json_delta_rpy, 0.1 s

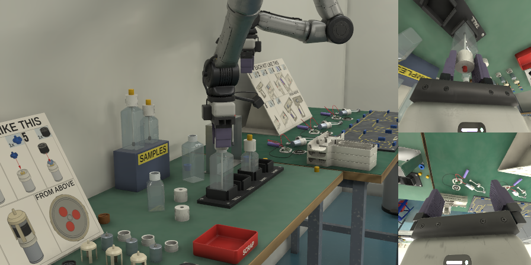R 196 -193 282, 0 0 -100, 0 -100 0, 94. L 222 402 157, 0 0 -100, -29 96 0, 33. Base. Camera 65 1759 479, 15 -96 -21, -99 -15 -2

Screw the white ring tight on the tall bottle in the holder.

{"left": {"position": {"x": -0.1, "y": 0.1, "z": 0.0}, "rotation": {"roll": -0.4, "pitch": -0.3, "yaw": 12.4}, "grip": 0.46}}
